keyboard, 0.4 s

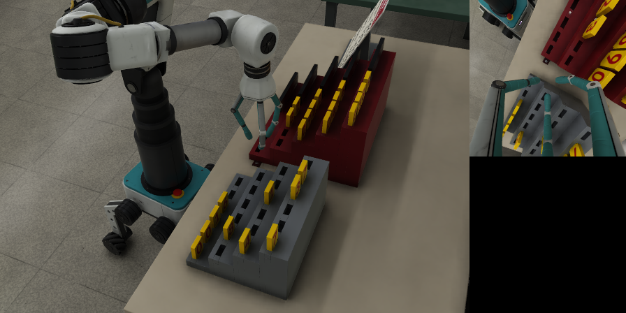R 18 856 947, 1 100 1, 92 0 -40, 40, tips 0 -26 200, 23 13 200, -23 13 200. Base. Camera 1772, -4 70 72, 100 5 0

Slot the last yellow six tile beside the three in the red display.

> a53 f24 s78 x1
